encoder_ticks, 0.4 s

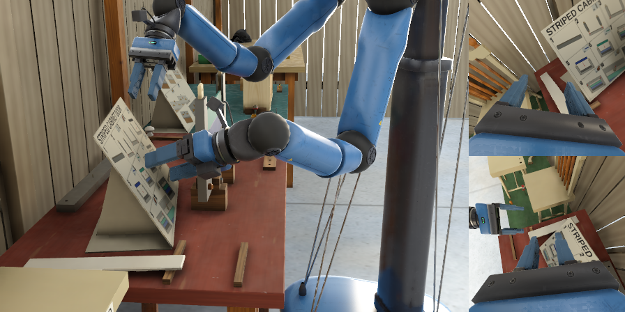R joints -34 54 72 17 -89 153, 639 249 345, 31 58 -76, 91 -41 6, 34. L joints 39 16 100 60 -79 86, 607 396 225, 83 -42 -36, -56 -61 -57, 73. Torso joints 594. Base. Camera 630 1390 555, -15 -94 -30, -99 16 -1
1655,2665,2868,2245,1039,3791,34,2489,2232,3184,2729,1146,3026,73,594,0,0,2048

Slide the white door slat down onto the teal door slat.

1656,2665,2869,2246,1038,3791,34,2362,2296,3024,2461,1266,3433,73,594,0,0,2048
